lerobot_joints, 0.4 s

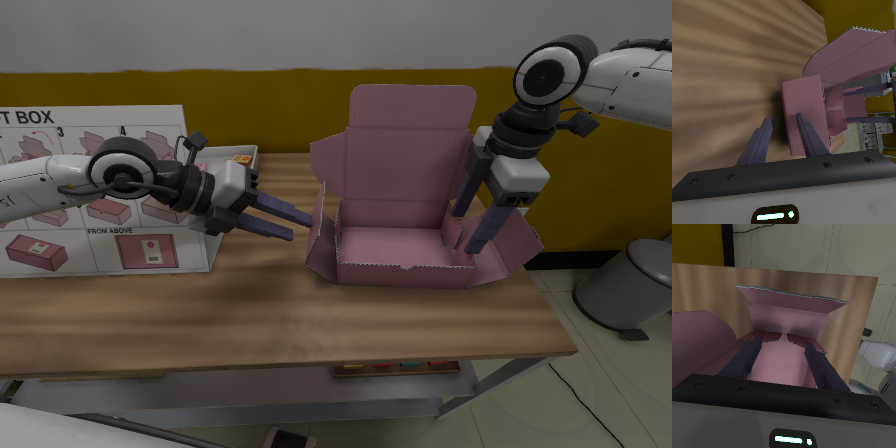R joints 103 32 -99 87 101 -88 135, 513 -154 827, 2 1 -100, -99 -16 -2, 79. L joints 76 74 -80 125 -87 42 -117, 458 156 821, 39 -62 -68, 11 -70 71, 46. Torso joints 200. Base. Head 12 46. Camera 147 17 1170, 68 14 -72, 20 -98 0
{"right_j1.pos": 103.5, "right_j2.pos": 31.8, "right_j3.pos": -98.8, "right_j4.pos": 86.7, "right_j5.pos": 100.9, "right_j6.pos": -87.9, "right_j7.pos": 134.9, "right_grip.pos": 62, "left_j1.pos": 76.0, "left_j2.pos": 74.2, "left_j3.pos": -80.4, "left_j4.pos": 124.7, "left_j5.pos": -87.2, "left_j6.pos": 42.2, "left_j7.pos": -117.2, "left_grip.pos": 36, "t1.pos": 199.8, "forward.pos": 0.0, "left.pos": 0.0, "turn_left.pos": 0.0, "pan.pos": 11.5, "tilt.pos": 45.8}

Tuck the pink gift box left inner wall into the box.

{"right_j1.pos": 102.2, "right_j2.pos": 31.4, "right_j3.pos": -99.5, "right_j4.pos": 86.1, "right_j5.pos": 100.6, "right_j6.pos": -87.3, "right_j7.pos": 134.5, "right_grip.pos": 63, "left_j1.pos": 75.9, "left_j2.pos": 62.7, "left_j3.pos": -81.6, "left_j4.pos": 124.7, "left_j5.pos": -114.7, "left_j6.pos": 41.7, "left_j7.pos": -90.7, "left_grip.pos": 36, "t1.pos": 199.3, "forward.pos": 0.0, "left.pos": 0.0, "turn_left.pos": 0.0, "pan.pos": 11.5, "tilt.pos": 45.8}
